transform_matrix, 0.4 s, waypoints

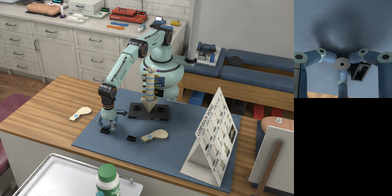R 695 -54 12, 0 0 -100, 97 -26 0, 24, tips 0 -21 132, 17 9 132, -17 9 132. Base. Camera 1744 541 1054, -77 -28 -57, -36 93 3
matrix: 0.257 0.967 0.004 0.695 0.967 -0.257 0.002 -0.054 0.003 0.003 -1.000 0.012; gripper: 0.024; thumb: 0.000 -0.021 0.132; index: 0.017 0.009 0.132; middle: -0.017 0.009 0.132
base: 0.000 0.000 0.000

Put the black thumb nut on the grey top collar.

matrix: -0.078 0.997 0.002 0.688 0.997 0.078 0.001 -0.031 0.001 0.003 -1.000 0.093; gripper: 0.009; thumb: 0.000 -0.017 0.129; index: 0.011 0.006 0.129; middle: -0.010 0.006 0.128
